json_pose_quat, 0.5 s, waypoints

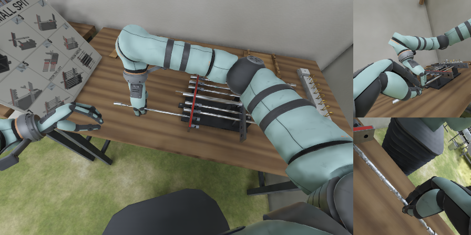R 472 -3 80, 24 -9 -97, -90 36 -25, 4, tips 12 31 105, 17 48 105, 3 47 106. L 402 123 143, -14 -75 -64, -62 57 -53, 3, tips 13 -32 105, 18 -47 105, 3 -47 105. Base. Camera 173 -19 486, 50 -18 -85, -25 -97 5
{"right": {"position": [0.472, -0.003, 0.080], "rotation": [0.075, -0.555, 0.822, -0.104], "gripper": 0.004, "thumb": [0.012, 0.031, 0.105], "index": [0.017, 0.048, 0.105], "middle": [0.003, 0.047, 0.106]}, "left": {"position": [0.402, 0.123, 0.143], "rotation": [0.201, 0.275, -0.864, 0.371], "gripper": 0.003, "thumb": [0.013, -0.032, 0.105], "index": [0.018, -0.047, 0.105], "middle": [0.003, -0.047, 0.105]}, "base": [0.000, 0.000, 0.000]}

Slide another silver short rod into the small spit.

{"right": {"position": [0.470, -0.010, 0.080], "rotation": [0.073, -0.552, 0.824, -0.104], "gripper": 0.000, "thumb": [0.012, 0.039, 0.102], "index": [0.017, 0.043, 0.103], "middle": [0.004, 0.044, 0.104]}, "left": {"thumb": [0.014, -0.032, 0.105], "index": [0.018, -0.047, 0.106]}}
